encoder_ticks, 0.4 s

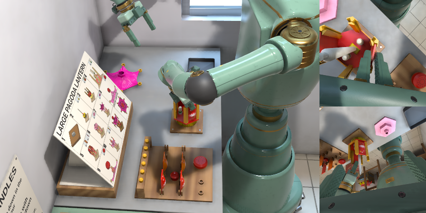R joints 96 30 -99 67 -96 118 30, 482 -170 296, -45 28 -85, -55 -84 2, 110. L joints 91 25 -119 103 124 -68 107, 331 74 128, -34 -16 -93, -35 94 -3, 10. Torso joints 420. Base. Camera 474 1182 1220, -2 -72 -70, -100 7 -5
3142,2393,925,2813,960,3396,2386,110,3079,2332,697,3219,3454,1275,3269,10,420,0,0,2048

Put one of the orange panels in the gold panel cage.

3142,2393,925,2813,960,3395,2387,110,3115,2365,700,3255,3475,1267,3293,13,421,0,0,2048
